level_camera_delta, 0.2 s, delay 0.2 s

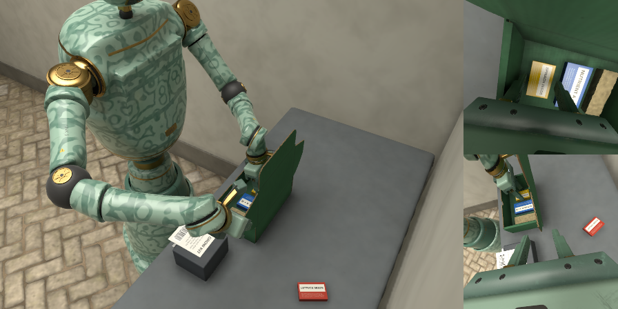R -8 749 561, 34 79 51, 83 0 -56, 45. L 78 927 832, 17 98 -11, -55 0 -84, 57. Base. Camera 1744, -2 68 73, 100 3 0

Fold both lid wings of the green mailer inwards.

R500500500 L509407506500508500500
